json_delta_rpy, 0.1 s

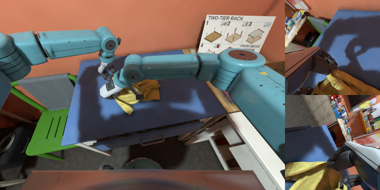R 445 142 876, 33 10 -94, -29 96 0, 0, tips 14 39 125, 21 47 125, 4 49 126. L 569 155 872, -3 -38 -92, -6 -92 38, 0, tips 18 -51 120, 23 -57 126, 4 -51 123. Base. Head 0 55. Camera 166 0 1289, 57 0 -82, 0 -100 0

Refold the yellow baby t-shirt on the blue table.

{"right": {"position": {"x": -1.6, "y": 8.7, "z": -2.0}}, "left": {"position": {"x": -2.4, "y": 7.4, "z": -2.1}, "rotation": {"roll": 0.0, "pitch": 0.0, "yaw": -0.7}}}
